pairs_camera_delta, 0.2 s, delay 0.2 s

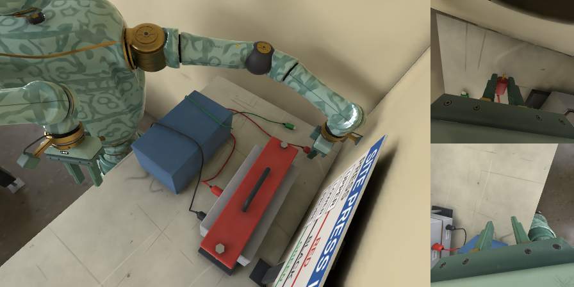R -307 86 576, 0 78 63, -98 -12 14, 38. L 337 30 821, -9 49 87, -56 69 -45, 22. Base. Camera 742, 3 -54 -84

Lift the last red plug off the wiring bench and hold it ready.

R: position x=+40 y=-15 z=-4 rotation rx=+5.3 ry=+4.3 rz=-15.2 | L: position x=-36 y=-62 z=-75 rotation rx=-2.6 ry=-1.3 rz=+4.4 grip=-22 | base forward=+0 left=+0 turn_left=+0.0
